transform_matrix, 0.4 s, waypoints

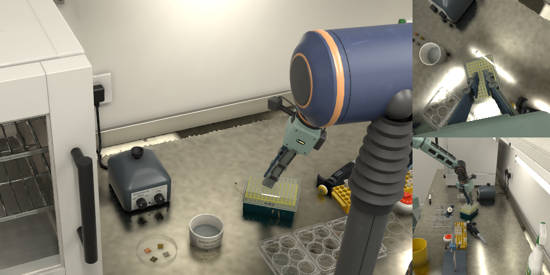R 403 363 86, -4 35 -94, 99 14 1, 16. Camera -804 128 1068, 77 25 -59, 35 -94 5
matrix: -0.137 0.990 -0.037 0.403 0.927 0.142 0.346 0.363 0.348 0.013 -0.937 0.086; gripper: 0.016

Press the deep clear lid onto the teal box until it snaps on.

matrix: -0.135 0.990 -0.047 0.403 0.931 0.143 0.337 0.363 0.340 0.002 -0.940 0.089
